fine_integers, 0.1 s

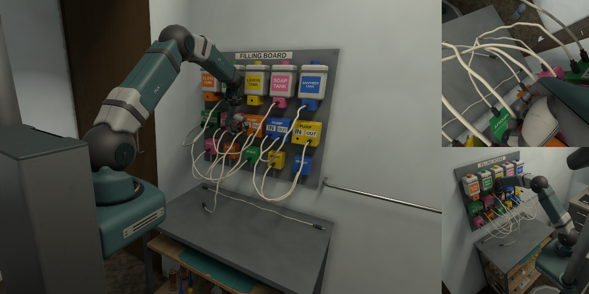R 684 -25 348, 28 -59 -76, 2 79 -61, 8, tips 18 31 107, 18 64 107, 6 43 72. Base. Camera -251 -489 591, 82 50 -28, 53 -85 3
68356,-2465,34785,-1026,27142,-9283,768,1756,3083,10666,1781,6389,10731,626,4314,7187,0,0,0

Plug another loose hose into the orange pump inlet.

67602,-1817,35573,-1144,27116,-9259,821,1756,3183,10666,1732,6613,10743,637,4340,7413,11,0,5
